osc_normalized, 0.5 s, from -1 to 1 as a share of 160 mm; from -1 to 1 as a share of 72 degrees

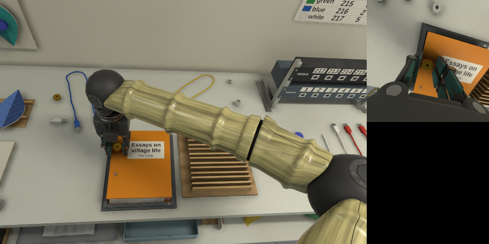R 538 261 879, 0 0 -100, 63 -77 0, 34. Camera 306 -67 1522, 53 29 -80, 60 -79 11

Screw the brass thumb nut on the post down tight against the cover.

[-0.001, 0.002, 0.004, 0.001, 0.001, 0.768, 0.38]
